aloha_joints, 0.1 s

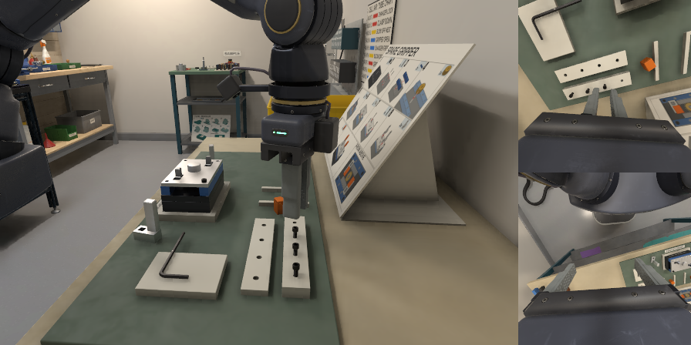R joints -48 -4 -9 113 -16 84 43, 273 -121 320, 0 0 -100, 0 100 0, 110. L joints 1 58 10 62 -31 65 11, 617 174 75, 0 0 -100, 13 99 0, 20. Torso joints 535. Base. Camera 693 -208 266, -29 89 -36, 95 31 -1
[0.016, 1.018, 0.166, 1.086, -0.545, 1.133, 0.197, 0.18, -0.840, -0.067, -0.151, 1.977, -0.280, 1.465, 0.753, 1.00, 0.535, 0.000, 0.000, 0.000]

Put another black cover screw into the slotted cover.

[0.017, 1.024, 0.165, 1.088, -0.547, 1.126, 0.197, 0.18, -0.840, -0.067, -0.152, 1.976, -0.280, 1.465, 0.752, 1.00, 0.535, 0.000, 0.000, 0.000]
